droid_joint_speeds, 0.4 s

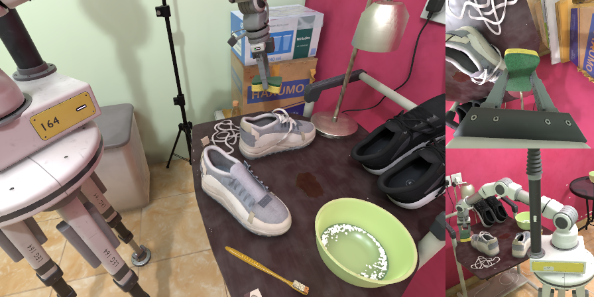R joints -67 67 5 57 -17 46 63, 296 634 170, 20 12 -97, -28 96 6, 45. Torso joints 327. Camera 603 -81 537, -44 62 -65, 84 54 -4

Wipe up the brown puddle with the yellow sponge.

[0.39, -0.20, 0.09, 0.30, -0.07, -0.13, -0.20, 0.46, 0.000]
